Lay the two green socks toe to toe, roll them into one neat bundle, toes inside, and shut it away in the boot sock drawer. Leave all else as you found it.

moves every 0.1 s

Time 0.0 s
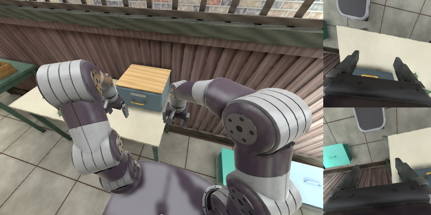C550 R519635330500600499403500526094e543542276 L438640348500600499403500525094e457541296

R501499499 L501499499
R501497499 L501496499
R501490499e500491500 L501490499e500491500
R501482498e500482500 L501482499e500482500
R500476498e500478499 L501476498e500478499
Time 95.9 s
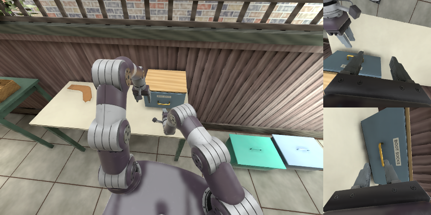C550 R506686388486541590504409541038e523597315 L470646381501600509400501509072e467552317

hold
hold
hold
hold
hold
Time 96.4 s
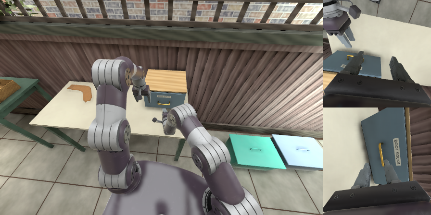C550 R506686388486541590504409541038e523597315 L470646381501600509400501509072e467552317

hold
hold
hold
hold
hold
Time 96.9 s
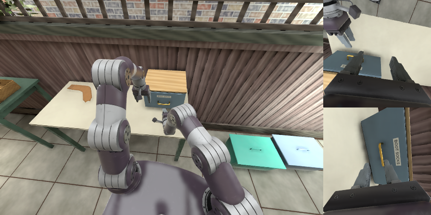C550 R506686388486541590504409541038e523597315 L470646381501600509400501509072e467552317

done
